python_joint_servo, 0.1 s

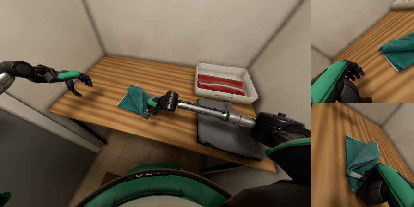R joints 44 41 -69 115 26 -63 43, 419 -51 19, 0 1 -100, 87 48 0, 2, tips 16 40 123, 21 57 124, 4 58 124, -12 54 121, -28 57 110. L joints 34 63 -27 100 78 -59 -8, 517 286 148, 1 -8 -100, -88 48 -5, 58, tips 14 -10 124, 21 -83 125, 4 -83 125, -13 -84 121, -28 -86 110. Torso joints 281. Base. Head -7 49. Camera 101 -31 529, 59 -7 -80, -12 -99 -1
right.servo_j([0.767, 0.715, -1.206, 2.009, 0.458, -1.104, 0.751])
right.gripper.move(0.002)
right.move_thumb(0.016, 0.040, 0.123)
right.move_index(0.021, 0.057, 0.124)
right.move_middle(0.004, 0.058, 0.124)
right.move_ring(-0.012, 0.054, 0.121)
right.move_little(-0.028, 0.057, 0.110)
left.servo_j([0.590, 1.107, -0.473, 1.750, 1.355, -1.032, -0.134])
left.gripper.move(0.058)
left.move_thumb(0.014, -0.010, 0.124)
left.move_index(0.021, -0.083, 0.125)
left.move_middle(0.004, -0.083, 0.125)
left.move_ring(-0.013, -0.084, 0.121)
left.move_little(-0.028, -0.086, 0.110)
torso.move(0.281)
base.move(0.000, 0.000, 0.000)
head.move(-0.119, 0.851)

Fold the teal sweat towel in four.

right.servo_j([0.786, 0.772, -1.204, 1.997, 0.555, -1.034, 0.640])
right.gripper.move(0.005)
right.move_thumb(0.015, 0.038, 0.123)
right.move_index(0.021, 0.058, 0.125)
right.move_middle(0.004, 0.058, 0.125)
right.move_little(-0.027, 0.056, 0.110)
left.servo_j([0.592, 1.106, -0.474, 1.749, 1.354, -1.033, -0.134])
left.move_thumb(0.015, -0.011, 0.124)
left.move_index(0.021, -0.082, 0.125)
left.move_little(-0.028, -0.085, 0.110)
